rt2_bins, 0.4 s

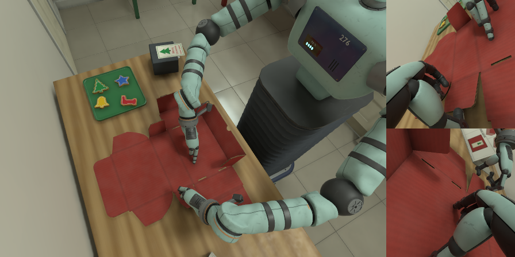R 503 6 10, 0 0 -100, 33 94 0, 63, tips 12 -13 102, 13 90 103, 5 36 62. L 593 169 27, 6 -12 -99, -46 88 -14, 26, tips 13 -12 91, 13 -66 91, 5 -36 62. Base. Camera 680 285 759, -25 -41 -87, -89 44 5

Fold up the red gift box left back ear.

0 128 128 128 128 128 128 105 128 128 128 128 128 128 128 128 128 128 109 152 128 128 128 187 128 128 128 128 128 128 128 128 128 128 128 128
